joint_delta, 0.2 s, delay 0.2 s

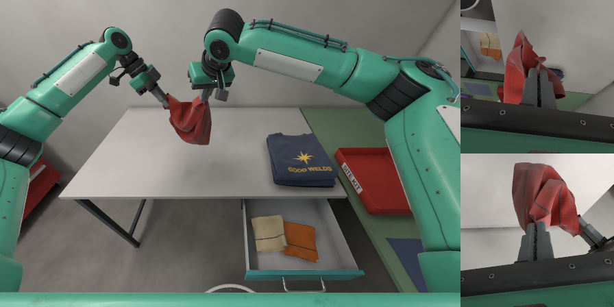R joints 102 16 -81 93 80 -75 55, 637 84 1218, 44 34 -83, -45 88 13, 2. L joints 86 39 -64 72 103 -95 -57, 708 236 1158, 0 -48 -88, 100 -3 2, 2. Torso joints 675. Base. Head 0 45. Camera 138 2 1468, 70 0 -71, 0 -100 0

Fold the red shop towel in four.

R470522499534460557479498 L564470458488433420461501 B500500500 E500500
